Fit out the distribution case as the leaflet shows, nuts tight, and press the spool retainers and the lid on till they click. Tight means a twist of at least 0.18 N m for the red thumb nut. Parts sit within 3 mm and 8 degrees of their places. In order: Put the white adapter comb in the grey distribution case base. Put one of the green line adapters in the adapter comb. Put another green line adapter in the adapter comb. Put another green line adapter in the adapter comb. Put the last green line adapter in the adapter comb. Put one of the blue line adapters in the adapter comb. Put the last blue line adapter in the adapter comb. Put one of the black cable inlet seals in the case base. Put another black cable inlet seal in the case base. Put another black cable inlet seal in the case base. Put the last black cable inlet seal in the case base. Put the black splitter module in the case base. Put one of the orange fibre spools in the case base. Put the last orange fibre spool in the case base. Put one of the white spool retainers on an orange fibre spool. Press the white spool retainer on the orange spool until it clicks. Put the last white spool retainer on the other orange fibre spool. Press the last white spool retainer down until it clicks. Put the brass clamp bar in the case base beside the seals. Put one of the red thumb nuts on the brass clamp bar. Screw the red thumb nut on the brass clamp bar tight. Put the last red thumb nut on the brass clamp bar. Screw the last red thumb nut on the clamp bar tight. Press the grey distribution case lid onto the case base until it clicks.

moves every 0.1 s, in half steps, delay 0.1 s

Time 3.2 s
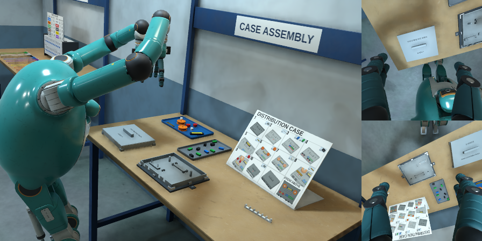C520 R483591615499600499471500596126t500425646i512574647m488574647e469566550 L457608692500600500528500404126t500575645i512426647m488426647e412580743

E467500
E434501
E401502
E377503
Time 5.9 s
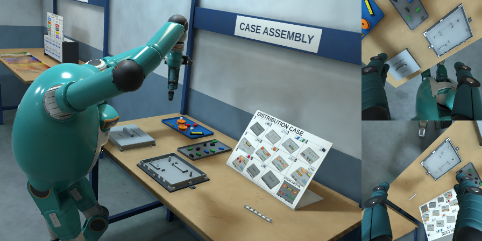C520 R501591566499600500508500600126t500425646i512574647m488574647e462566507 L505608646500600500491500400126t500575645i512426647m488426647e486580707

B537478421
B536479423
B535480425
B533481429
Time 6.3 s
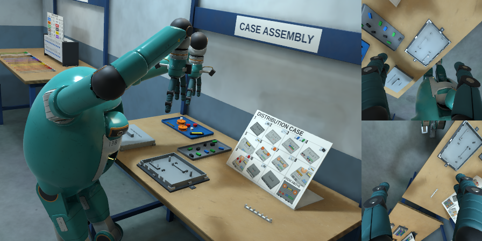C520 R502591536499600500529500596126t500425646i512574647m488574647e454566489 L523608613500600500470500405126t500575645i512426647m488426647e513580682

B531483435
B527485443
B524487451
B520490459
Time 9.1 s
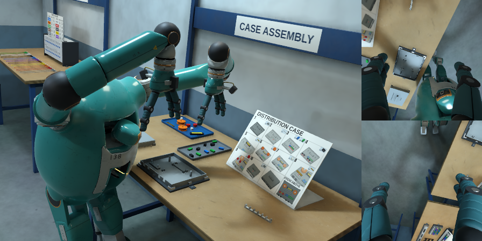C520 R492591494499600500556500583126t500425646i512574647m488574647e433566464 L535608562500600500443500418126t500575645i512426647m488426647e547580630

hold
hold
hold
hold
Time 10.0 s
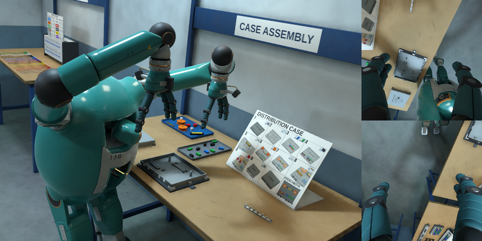C520 R486592490499600500556501583126t500425646i512574647m488574647e424564462 L542614561500600501441500419113t500566646i512436647m488436647e547579631

R407510444e386498478 L585576477500510500500t500493500i500511500m500511500e505514495
R402514441e390518479 L589584476500510500500t500494500i500511500m500511500
R400514438500500500500 L589588476498512498500t500495500i500511500m500511500
R398512438 L587588475498512498500t500494500i500511500m500511500
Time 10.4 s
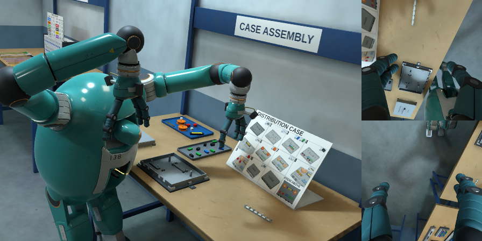C520 R465594478500600500556500583126t500425646i512574647m488574647e399566458 L561631555499600500434500425092t500557646i512448647m488448647e549585628

R398516440 L582592478498510498500t500493500i500511500m500511500
R400516440 L582596478500510498500t500492500i500511500m500511500
R406516442 L578598477500510498500t500491500i500511500m500511500
R417518448 L572602478498510500500t500491500i500512500m500512500
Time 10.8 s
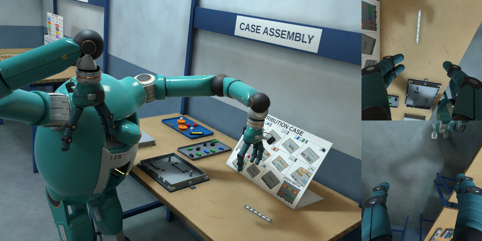C520 R443598465500600500556500583126t500425646i512574647m488574647e376574460 L578651550499600501429500430072t500549646i512460647m488460647e550596619

R438518463 L561604484498508500500t500491500i500512500m500512500
R462514478 L546598487498506498500t500492500i500512500m500512500
R484508490 L528578492t500490500i500513500m500513500
R496502497 L513554495t500489500i500511500m500511500
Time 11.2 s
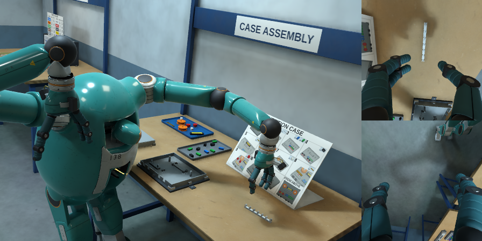C520 R433600459500600500556500583126t500425646i512574647m488574647e368577463 L588670548499600500426500433051t500540646i512472647m488472647e550605613

L505528497t500488500i500506500m500506500
Lt500487499i500504499m500504499
R500500500
Lt500493498i500508498m500508498
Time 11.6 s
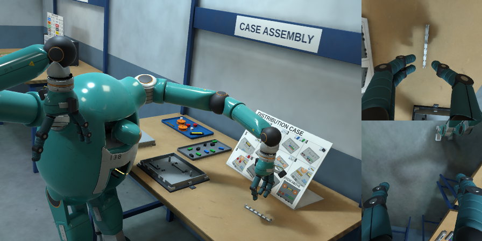C520 R433600459500600500556500583126t500425646i512574647m488574647e367577463 L589675547500600500426500433027t500525646i512481646m488481646e550609611

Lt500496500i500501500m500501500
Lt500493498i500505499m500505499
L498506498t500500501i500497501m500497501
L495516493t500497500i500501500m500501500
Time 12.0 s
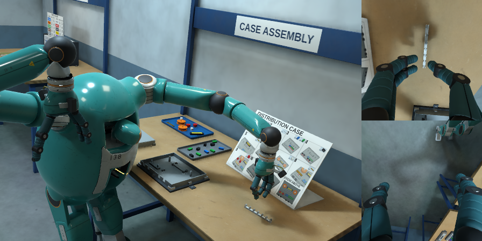C520 R433601459500600500556500583126t500425646i512574647m488574647e367577463 L589676547500600500426500433017t500519644i512485646m488485646e550609611

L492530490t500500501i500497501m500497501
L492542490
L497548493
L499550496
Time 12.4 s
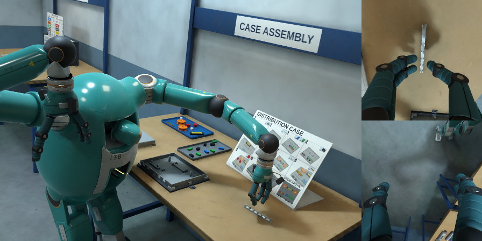C520 R433601459500600500556500583126t500425646i512574647m488574647e367577463 L587683545500600500426500433019t500519645i512483647m488483647e549612609

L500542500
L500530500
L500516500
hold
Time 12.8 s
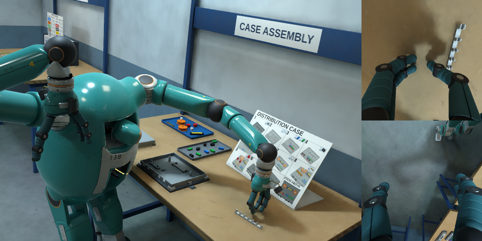C520 R433601459500600500556500583126t500425646i512574647m488574647e367577463 L587691545500600500426500433020t500519645i512482647m488482647e548617607

hold
hold
L502478500
L502458500
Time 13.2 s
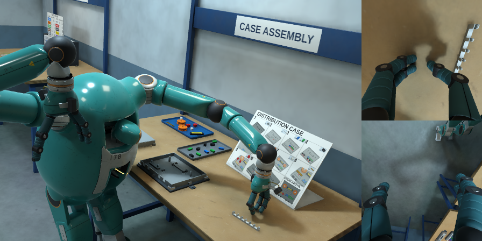C520 R433601459500600500556500583126t500425646i512574647m488574647e367577463 L587691545500600500426500433020t500519645i512482647m488482647e548617607

L500448500502500500500
L498454500
L500472500
hold
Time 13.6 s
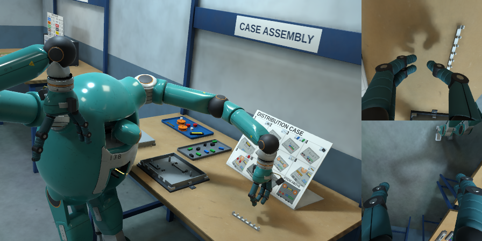C520 R433601459500600500556500583126t500425646i512574647m488574647e367577463 L588680545500600501426500433020t500519645i512482647m488482647e549612608

hold
L500512500
L500520500498500500500
L500516500
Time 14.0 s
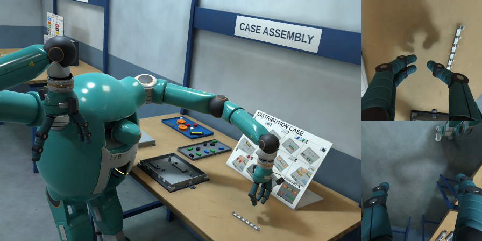C520 R433601459500600500556500583126t500425646i512574647m488574647e367577463 L587682545500600501426500433020t500519645i512482647m488482647e549612608

L502504500
hold
hold
L498502500
hold
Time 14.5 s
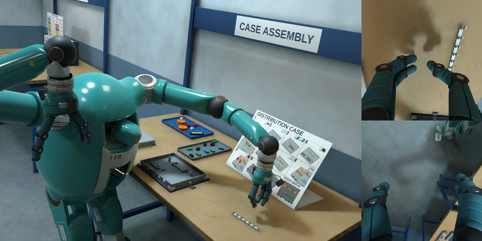C520 R433601459500600500556500583126t500425646i512574647m488574647e367577463 L588683545500600500426500433020t500519645i512482647m488482647e549613608

L498502500
hold
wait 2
L502500500
hold
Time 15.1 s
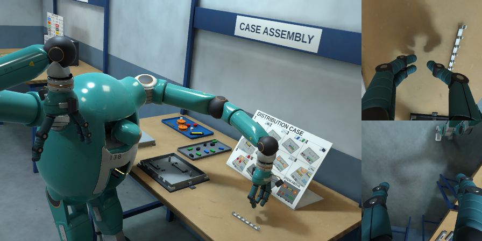C520 R433601459500600500556500583126t500425646i512574647m488574647e367577463 L588683545500600500426500433020t500519645i512482647m488482647e549613608

L500498500500502500500
L500498500
hold
hold
L500502500502498500500
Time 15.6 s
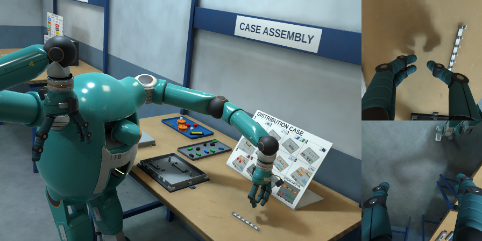C520 R433601459500600500556500583126t500425646i512574647m488574647e367577463 L588683545500600500425500434020t500519645i512482647m488482647e549613608

hold
hold
hold
L490488490
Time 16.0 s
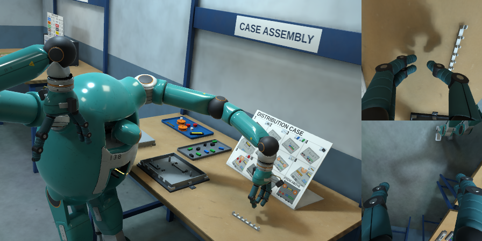C520 R433601459500600500556500583126t500425646i512574647m488574647e367577463 L588683545500600501426500433020t500519645i512482647m488482647e549613608

L475478474
L451480449498500500500
L436494434
L444512444
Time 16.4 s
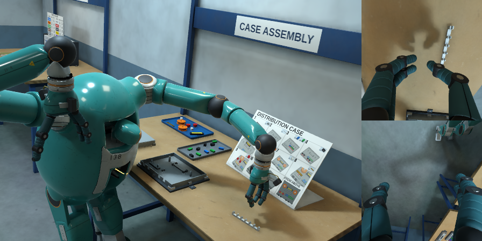C520 R433600459500600500556500583126t500425646i512574647m488574647e367577463 L580680537500600500426500433020t500519645i512482647m488482647e548612604

L464522466
L484516487
hold
L500500500
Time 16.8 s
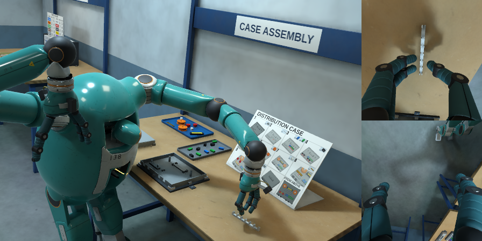C520 R433601459500600500556500583126t500425646i512574647m488574647e367577463 L573683531500600500426500433020t500519645i512482647m488482647e546613600

hold
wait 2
L500502500
hold
hold
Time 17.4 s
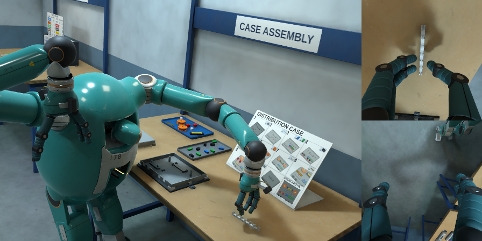C520 R433601459500600500556500583126t500425646i512574647m488574647e367577463 L573683531500600500426500433020t500519645i512482647m488482647e546613600

hold
L500506500
L500516502
L500528502
L500534500
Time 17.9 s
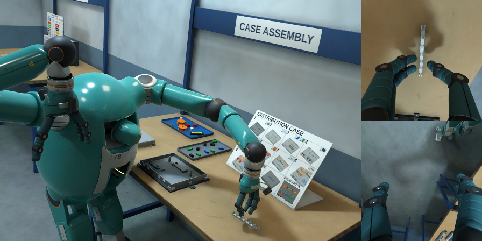C520 R433601459500600500556500583126t500425646i512574647m488574647e367577463 L573686531500600500426500433020t500519645i512482647m488482647e546615600

L500528500
L500518500
L500510500
L500504500
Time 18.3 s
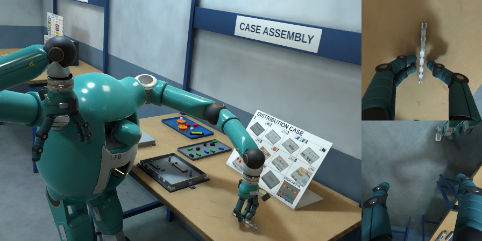C520 R433601459500600500556500583126t500425646i512574647m488574647e367577463 L573691531500600500426500433020t500519645i512482647m488482647e546617600

hold
hold
Lt500496500i500505500m500505500
hold
Lt500496500i500505500m500505500
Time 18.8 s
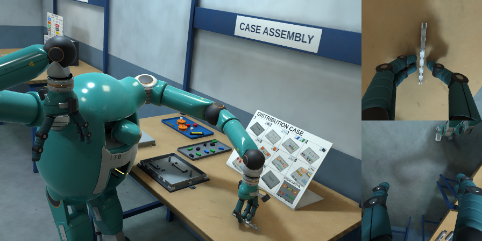C520 R433601459500600500556500583126t500425646i512574647m488574647e367577463 L573691531500600500426500433014t500516645i512485647m488485647e546618599

Lt500496500i500505500m500505500
Lt500496500i500505500m500505500
Lt500496500i500505500m500505500
Lt500496500i500506500m500506500
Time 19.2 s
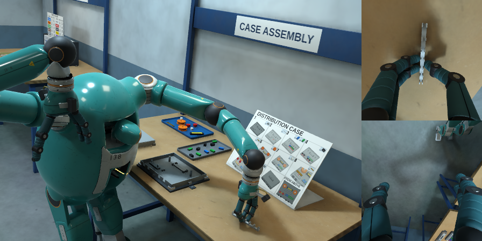C520 R433601459500600500556500583126t500425646i512574647m488574647e367577463 L573691531500600500426500433005t500512645i512490647m488490647e546618599

Lt500496500i500506500m500506500
Lt500498499i500502499m500502499
Lt500495497i500503497m500503497
L498488500
